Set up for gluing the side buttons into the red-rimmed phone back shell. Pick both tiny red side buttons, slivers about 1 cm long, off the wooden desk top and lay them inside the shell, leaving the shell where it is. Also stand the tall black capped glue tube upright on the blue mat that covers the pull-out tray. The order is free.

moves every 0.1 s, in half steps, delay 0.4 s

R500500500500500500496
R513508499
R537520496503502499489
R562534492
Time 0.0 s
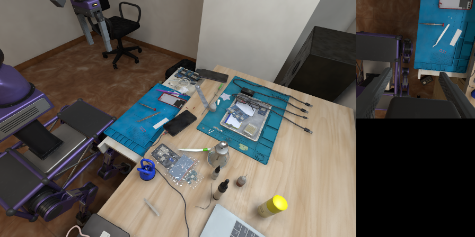C550 R426576396500600500586500449080e345486377

R583546490503502497493
R594552490504504495500
R597552487504504495493
R599552488504504495500
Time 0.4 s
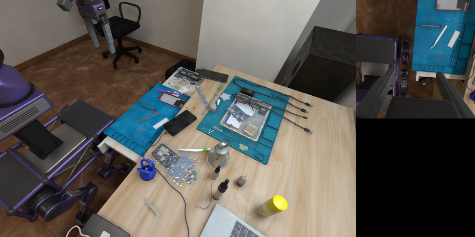C550 R434580395500600501586500448069e353487379

R601554489504504495493
R599554488506504496500
R599554488506502496493
R601554489505502493500
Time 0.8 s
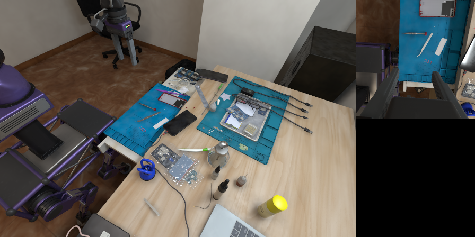C550 R455592393502600504584500446055e373494382

R601552489505504493493
R601552489504504495500
R598554490504504495493
R597558492505504493500
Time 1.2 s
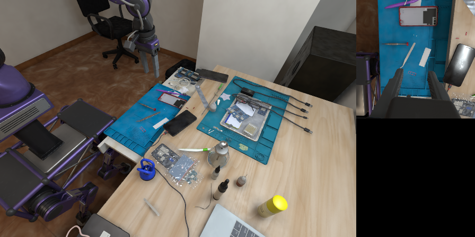C550 R476604391505600508583500444041e392506383

R594562490505504493494
R585568491504504495500
R576570491506502496497
R559560495504502495500
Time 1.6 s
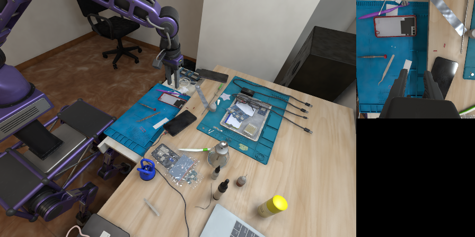C550 R497616389508599511581500442027e409524381

R539546495
R522526501502502496500
hold
hold
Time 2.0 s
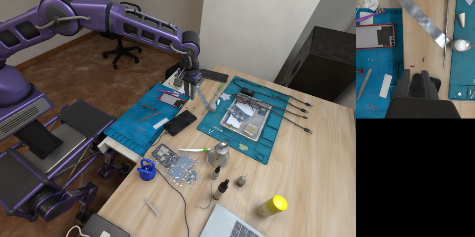C550 R513630387510599514580500440018e421548378

hold
R502504501
R505520504
R505538509500502500500
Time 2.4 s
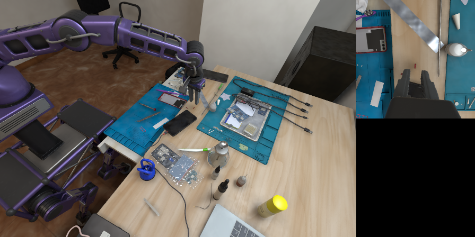C550 R516634387511598514580500439018e423554377

R504544511
R503538508500502500500
R502532505
R503524503
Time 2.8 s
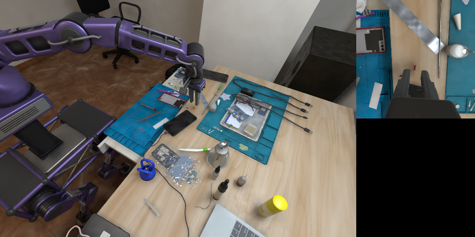C550 R517638388511598514579500439018e423557378

R502514501
R500506500
hold
hold
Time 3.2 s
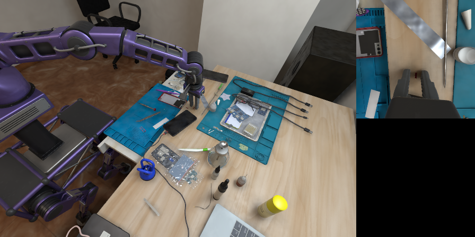C550 R517645389511598514579500438018e424562378

R500504500
R500502500500500500489
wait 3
R501502498500500500495
hold
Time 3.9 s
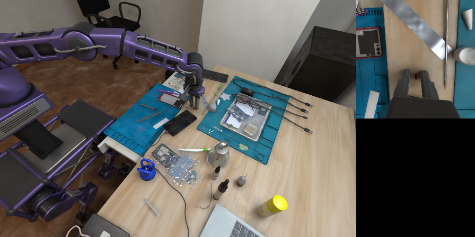C550 R517645389511598514579500438010e424562378

hold
R500502500
hold
hold
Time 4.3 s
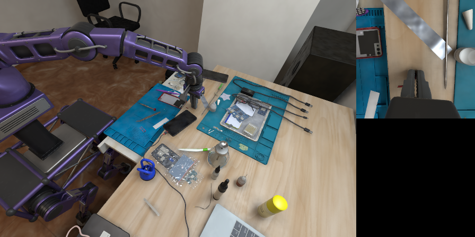C550 R517645389511598515579500438003e424562378

R499478502500502500500
R494456508500504500500
R477452534500514500500
R454466561499524502500
R441480575500530500500
R437494580500534500500
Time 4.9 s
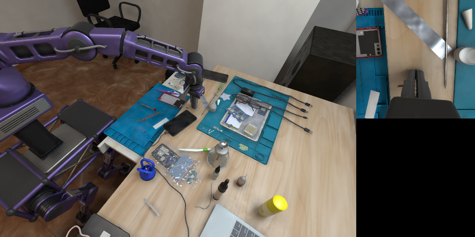C550 R517642389512598514578500437002e423558379

R439508580499536502500
R443522576499536502500
R452546560500536500500
R462568549500538500500
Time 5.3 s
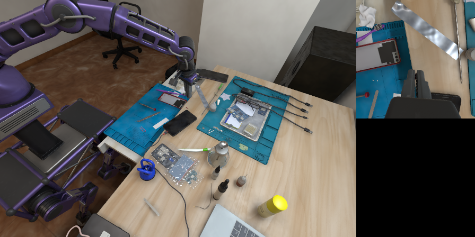C550 R507635402514598512565500424002e415538389

R471586537499536502500
R478592532500532500500
R488584519500520500500
R494568508500510500500
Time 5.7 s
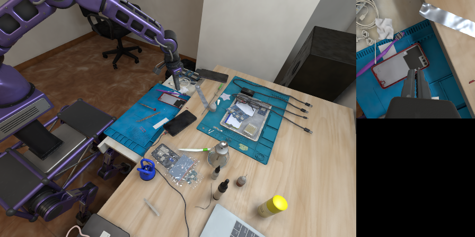C550 R495642417517598508542500409002e410535402

R497548501
R499530502
R500514500
R500504500
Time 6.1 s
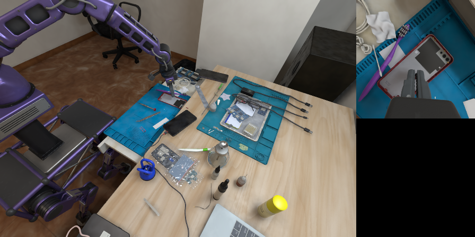C550 R491661423517598504523500403002e412545409

hold
R500504500500500500500
hold
hold
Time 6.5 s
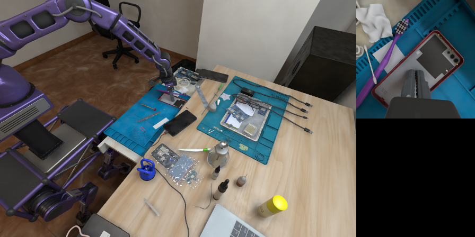C550 R491666423518598504522500402002e413547409

R500500500
R500498500500500500512
hold
R500498500
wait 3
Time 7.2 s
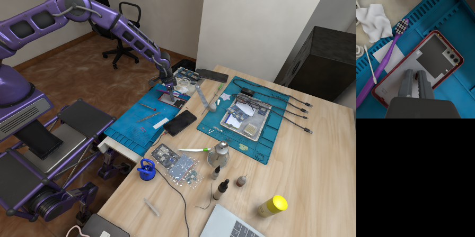C550 R491666423518598504522500402014e413547409

hold
R501476498500502500500
R502450496501506503500
R505430489501516503500
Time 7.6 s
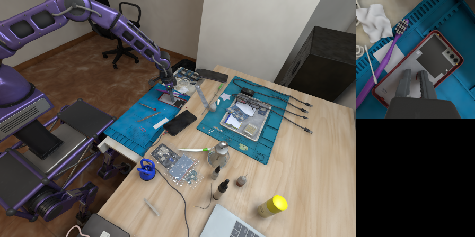C550 R491666423518598504522500402014e413547409

R509426480501526507500
R510422476501532507500
R512426472501534507500
R513434469500534509500
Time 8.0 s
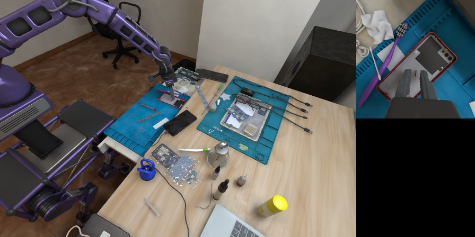C550 R492657422517598503516500401014e411541409

R520446459502534510500
R525466448502536510500
R531482437501536507500
R534494432501534507500
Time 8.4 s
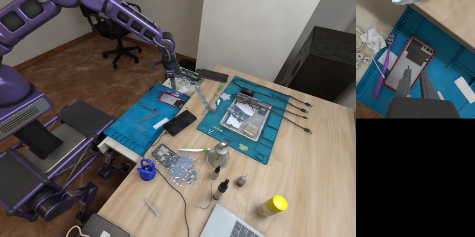C550 R494641416512599501491502400014e409536407

R535498428501534507500
R535502430501532507500
R531502439501530507500
R524500454502522505500
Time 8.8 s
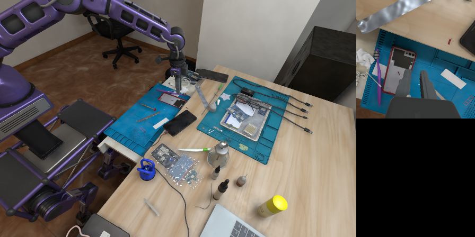C550 R501635403506600500465502406014e414542401

R515500470501514503500
R508500486
R502502496500502500500
R500500500
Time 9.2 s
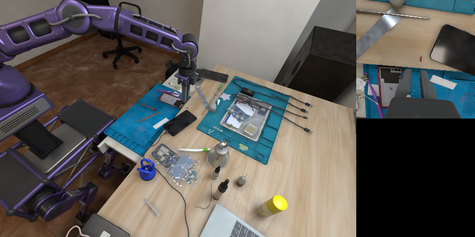C550 R507635390500600500446500416014e421554391

hold
R502502501
R501518503500502500500
R498534504
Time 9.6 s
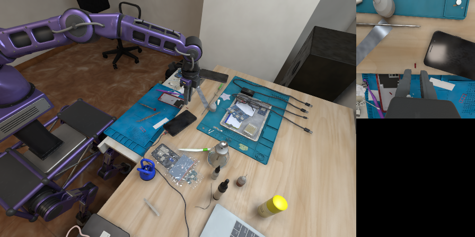C550 R508636388500600500443500418014e422556389

R498536506500504500500
R498532504
R501526503
R500520500
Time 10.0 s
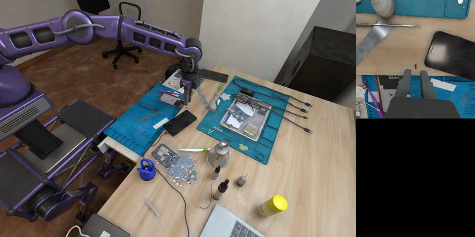C550 R508639388500600500442500419014e422558389

R500510500
R500504500
hold
hold
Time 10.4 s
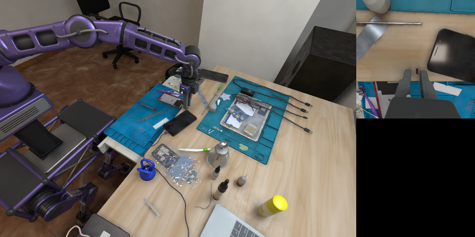C550 R508645389500600500441500419014e423561389

R500502500500500500492
hold
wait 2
R500502500500500500495
hold
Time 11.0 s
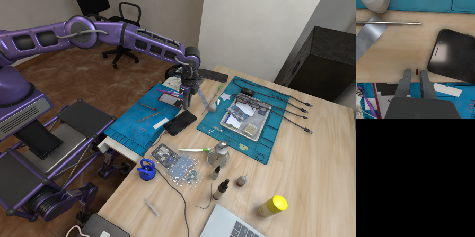C550 R508645389500600500441500419004e423561389

hold
hold
hold
hold
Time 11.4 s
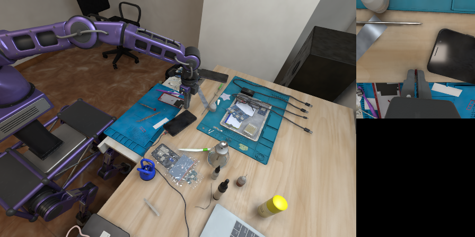C550 R508645389500600500441500419003e423561389

R498480504
R493458510
R479452534
R460464561500498500500
R447480582500496500500e462434568
R442494584499496502500
R443508586499496502500
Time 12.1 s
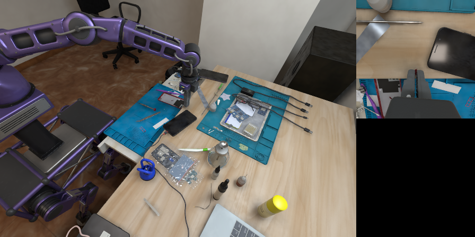C550 R507639391500600500441500419003e421553392

R444520585500496500500
R452546571500496500500
R461570559500496500500
R472588545500496500500
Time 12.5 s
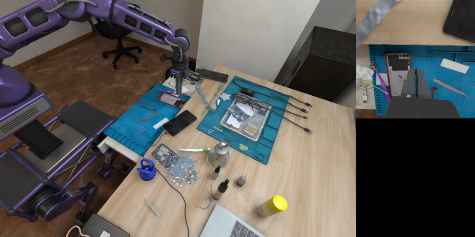C550 R495636408500600500443500418003e412541406

R479592534
R488584519502498501500
R496568509
R499546502
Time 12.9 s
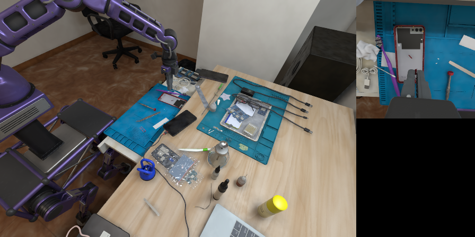C550 R486648422500600500446500416003e409543415

R500530500
R500514500
hold
hold
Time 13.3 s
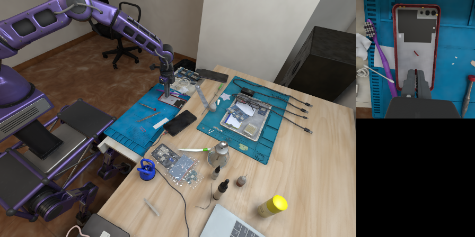C550 R483665426499600500447500415003e411552416

R500500500
R500498500500500500511
hold
hold
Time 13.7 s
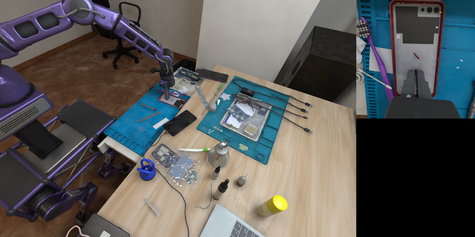C550 R483667426500600500447500415003e411553416

hold
hold
hold
R501474498
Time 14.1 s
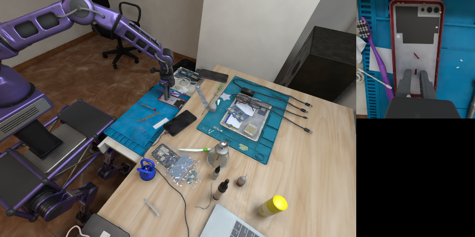C550 R483667426500600500447500415014e411553416

R502448494499500497503
R503426482496498494500
R506412470493498491500
R508404462494498489500
R509402458493496486505
R510404452493496486500
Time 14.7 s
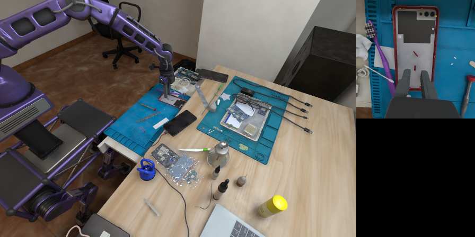C550 R484657424502600499447500415017e409545416

R511406448490498487503
R513418436490498487500
R515428426491496485503
R517442411491496485500
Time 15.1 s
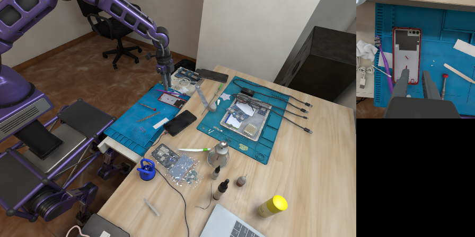C550 R486636415513599495449502414022e401529414

R518456403491496485500
R519472399491498485500
R519482395493498486505
R518490397493496486500
